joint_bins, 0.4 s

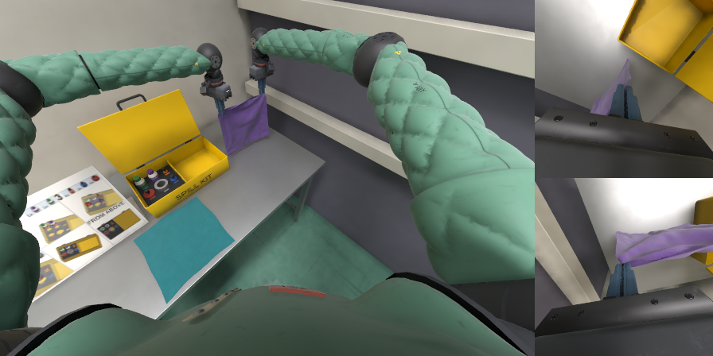R joints 94 13 -104 51 -78 82 -2, 1040 -58 301, -1 1 -100, -62 78 1, 2. L joints 94 34 -99 88 -87 83 -159, 878 133 300, 0 0 -100, 56 83 0, 2. Torso joints 801. Base. Head -5 52. Camera 148 -3 752, 60 -6 -79, -9 -100 0

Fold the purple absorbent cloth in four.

127 127 128 126 127 127 127 11 128 128 128 127 128 128 128 0 128 128 128 128 128 128
